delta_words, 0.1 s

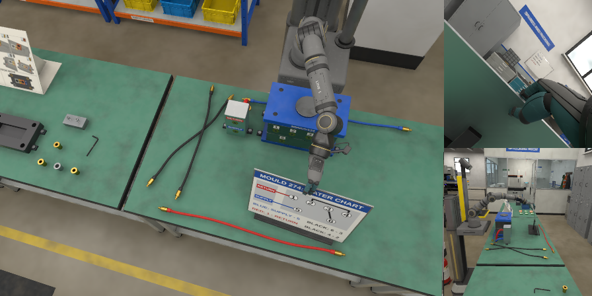R 206 999 291, -17 90 -40, -35 -43 -83, 0, tips 13 33 104, 18 44 105, 3 45 105. Base. Camera 1268, -6 91 41, 100 7 0

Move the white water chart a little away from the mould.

R down 4 away 9 tipaway 0t506532481i497477487m501490494 B500500500
